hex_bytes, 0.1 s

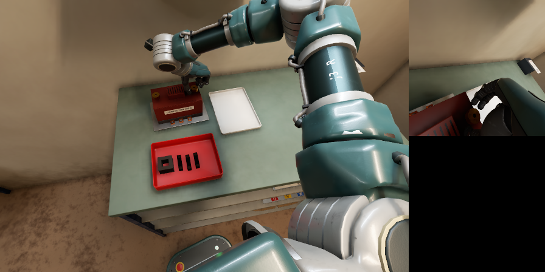R -36 487 520, 0 100 0, 67 0 74, 38, tips 15 20 124, 24 73 125, 6 73 125, -10 40 61, -22 40 55. Base. Head -24 57. Camera 605, 0 84 54, 100 0 0

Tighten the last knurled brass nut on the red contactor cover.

8008008008077F857C9B08008008008008008008008008008008008008087EC80E800800800800800
